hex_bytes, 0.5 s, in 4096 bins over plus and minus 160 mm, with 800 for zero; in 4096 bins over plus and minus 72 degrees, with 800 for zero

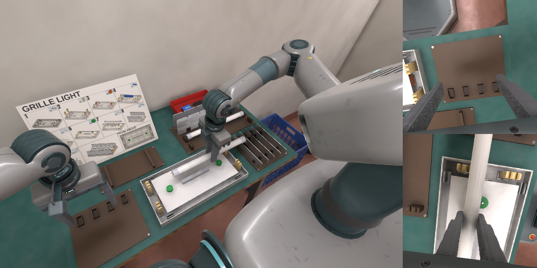R 60 650 488, 0 100 0, 53 0 -85, 25. L -279 569 231, 0 100 0, -85 0 -53, 100. Base. Camera 734, 2 73 68, 100 -3 0

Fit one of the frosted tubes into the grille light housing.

4BBA9382C800800800D7080080080080080080038F800800800
